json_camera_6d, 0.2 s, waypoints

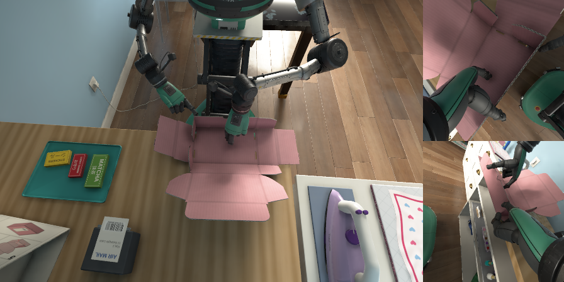R -126 -126 894, 7 52 85, 76 53 -39, 0, tips 31 83 87, 21 141 99, 6 41 64, -10 38 59, -24 37 54. L 88 -56 832, 20 4 98, 33 -94 -3, 96, tips 12 8 124, 17 -105 123, 4 -105 125, -10 -38 59, -26 -36 54. Base. Camera 1551, -2 -47 -88
{"right": {"position": [-0.126, -0.126, 0.894], "rotation": [0.649, -0.673, 0.357, 0.758, 0.526, -0.386], "gripper": 0.000, "thumb": [0.031, 0.083, 0.087], "index": [0.021, 0.141, 0.099], "middle": [0.006, 0.041, 0.064], "ring": [-0.010, 0.038, 0.059], "little": [-0.024, 0.037, 0.054]}, "left": {"position": [0.088, -0.056, 0.832], "rotation": [-0.922, -0.332, 0.200, 0.332, -0.943, -0.032], "gripper": 0.096, "thumb": [0.012, 0.008, 0.124], "index": [0.017, -0.105, 0.123], "middle": [0.004, -0.105, 0.125], "ring": [-0.010, -0.038, 0.059], "little": [-0.026, -0.036, 0.054]}, "base": [0.000, 0.000, 0.000]}

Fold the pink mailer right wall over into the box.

{"right": {"position": [-0.145, -0.142, 0.902], "rotation": [0.655, -0.670, 0.348, 0.752, 0.535, -0.385], "gripper": 0.000, "thumb": [0.031, 0.083, 0.087], "index": [0.025, 0.134, 0.106], "middle": [0.006, 0.040, 0.064], "ring": [-0.010, 0.037, 0.059], "little": [-0.024, 0.037, 0.055]}, "left": {"position": [0.091, -0.056, 0.842], "rotation": [-0.921, -0.335, 0.197, 0.327, -0.942, -0.077], "gripper": 0.096, "thumb": [0.013, 0.008, 0.124], "index": [0.016, -0.106, 0.123], "middle": [0.005, -0.108, 0.127], "ring": [-0.010, -0.037, 0.059], "little": [-0.026, -0.036, 0.055]}, "base": [0.000, 0.000, 0.000]}
